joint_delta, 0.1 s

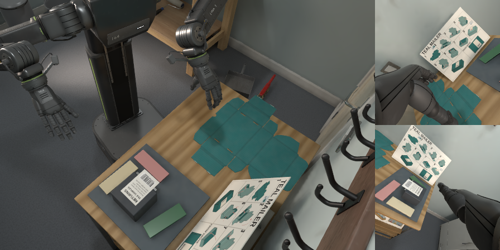R joints -59 81 85 125 85 -81 27, 400 -404 1143, 0 0 -100, 100 0 0, 24, tips 48 86 63, 22 117 85, 4 128 86, -15 121 82, -33 101 74. L joints 121 15 -112 88 85 -67 76, 580 -3 1141, 0 0 -100, -100 0 0, 81, tips 15 9 104, 18 -89 104, 3 -90 105, -11 -90 102, -24 -88 86. Torso joints 747. Base. Camera 996 -455 1868, -40 39 -83, 62 78 7

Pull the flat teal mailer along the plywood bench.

R500500500500500500500501t499500500i501502497m500500500r500500500l500502498 L500500500500500500500480t548445484i504475484m500478492r498486494l496496496 B500500500
